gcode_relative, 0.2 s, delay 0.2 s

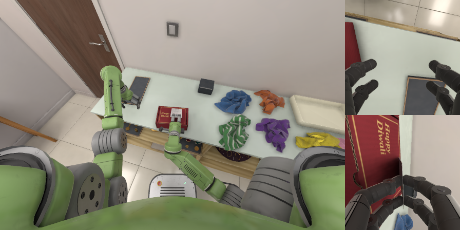R 490 -24 126, 94 -9 -34, 34 -4 94, 0, tips 18 -5 146, 18 6 146, -18 6 146, -18 -5 146. L 563 269 162, 9 -6 -99, 11 99 -5, 80, tips 19 48 147, 18 -48 147, -18 -48 147, -18 48 146. Base. Head 0 57. Camera 102 1 761, 54 0 -84, 0 -100 0

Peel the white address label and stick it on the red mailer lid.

T1 G91 G1 X-1.6 Y0.4 Z-3.6
T2 G91 G1 X0.0 Y0.0 Z0.0 A0.0 B0.0 C0.0 S80.2
